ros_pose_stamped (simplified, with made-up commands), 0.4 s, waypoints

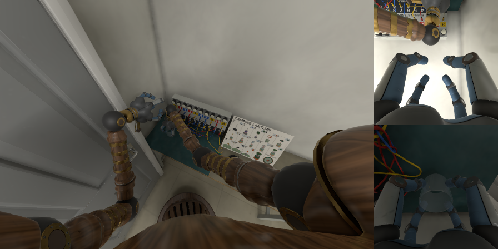R 739 21 70, 7 11 -99, -15 98 10, 74, tips 0 -46 179, 46 0 179, 0 47 179, -47 0 178. L 649 68 488, 71 -52 -48, 15 77 -62, 60, tips 0 40 179, 40 0 179, 0 -40 178, -40 0 179. Base. Head -10 54. Camera 109 -12 1014, 57 -11 -81, -18 -98 0
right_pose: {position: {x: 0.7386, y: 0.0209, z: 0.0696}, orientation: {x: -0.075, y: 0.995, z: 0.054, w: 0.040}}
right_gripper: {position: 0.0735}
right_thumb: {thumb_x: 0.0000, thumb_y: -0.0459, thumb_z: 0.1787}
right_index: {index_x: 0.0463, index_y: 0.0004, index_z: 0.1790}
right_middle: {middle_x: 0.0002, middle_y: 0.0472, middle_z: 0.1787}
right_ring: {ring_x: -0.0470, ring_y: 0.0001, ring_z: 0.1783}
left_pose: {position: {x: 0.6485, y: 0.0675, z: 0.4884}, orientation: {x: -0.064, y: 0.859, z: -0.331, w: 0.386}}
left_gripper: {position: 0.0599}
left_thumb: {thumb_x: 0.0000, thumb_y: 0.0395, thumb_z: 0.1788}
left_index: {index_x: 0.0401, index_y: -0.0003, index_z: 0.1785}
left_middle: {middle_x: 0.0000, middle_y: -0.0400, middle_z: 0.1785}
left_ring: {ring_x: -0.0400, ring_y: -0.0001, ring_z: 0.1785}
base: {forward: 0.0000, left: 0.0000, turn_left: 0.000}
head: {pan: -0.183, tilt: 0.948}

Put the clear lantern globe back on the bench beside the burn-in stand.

right_pose: {position: {x: 0.7576, y: 0.0129, z: 0.0600}, orientation: {x: -0.074, y: 0.995, z: 0.055, w: 0.045}}
right_gripper: {position: 0.0587}
right_thumb: {thumb_x: 0.0000, thumb_y: -0.0351, thumb_z: 0.1750}
right_index: {index_x: 0.0303, index_y: -0.0004, index_z: 0.1740}
right_middle: {middle_x: 0.0000, middle_y: 0.0318, middle_z: 0.1740}
right_ring: {ring_x: -0.0327, ring_y: -0.0002, ring_z: 0.1738}
left_pose: {position: {x: 0.6484, y: 0.0674, z: 0.4884}, orientation: {x: -0.063, y: 0.859, z: -0.331, w: 0.386}}
left_gripper: {position: 0.0600}
left_thumb: {thumb_x: 0.0000, thumb_y: 0.0396, thumb_z: 0.1787}
left_index: {index_x: 0.0402, index_y: -0.0003, index_z: 0.1785}
left_middle: {middle_x: 0.0000, middle_y: -0.0402, middle_z: 0.1784}
left_ring: {ring_x: -0.0401, ring_y: -0.0001, ring_z: 0.1785}
base: {forward: -0.0001, left: 0.0000, turn_left: 0.000}
head: {pan: -0.182, tilt: 0.947}
